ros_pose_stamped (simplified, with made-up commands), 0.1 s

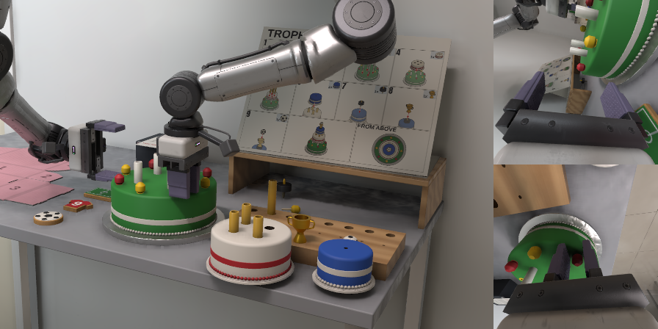R -89 0 101, 4 -2 -100, -77 64 -4, 25. L 148 96 110, -64 -77 0, 0 0 -100, 94. Base. Camera -1219 235 465, 92 -29 -26, -29 -96 4
right_pose: {position: {x: -0.0885, y: -0.0004, z: 0.1011}, orientation: {x: -0.424, y: 0.905, z: -0.018, w: 0.013}}
right_gripper: {position: 0.0248}
left_pose: {position: {x: 0.1485, y: 0.0964, z: 0.1100}, orientation: {x: -0.241, y: -0.665, z: 0.665, w: 0.241}}
left_gripper: {position: 0.0940}
base: {forward: 0.0000, left: 0.0000, turn_left: 0.000}

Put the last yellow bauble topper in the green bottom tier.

right_pose: {position: {x: -0.0879, y: -0.0012, z: 0.1066}, orientation: {x: -0.428, y: 0.903, z: -0.020, w: 0.012}}
left_pose: {position: {x: 0.1482, y: 0.0964, z: 0.1100}, orientation: {x: -0.241, y: -0.665, z: 0.665, w: 0.241}}
base: {forward: -0.0001, left: -0.0001, turn_left: 0.000}
